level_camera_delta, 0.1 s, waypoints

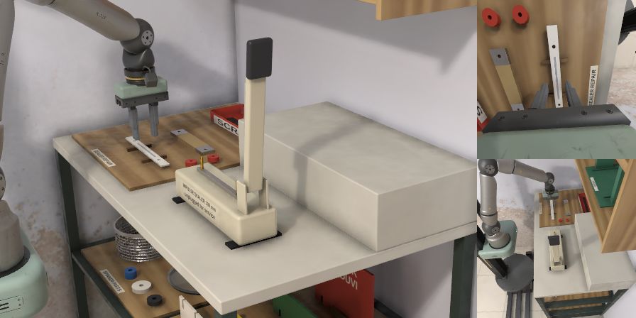R -238 581 1721, 0 100 0, -88 0 -47, 34. Base. Camera 645, -1 36 93, 100 4 0

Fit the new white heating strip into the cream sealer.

R501508499 B500500500
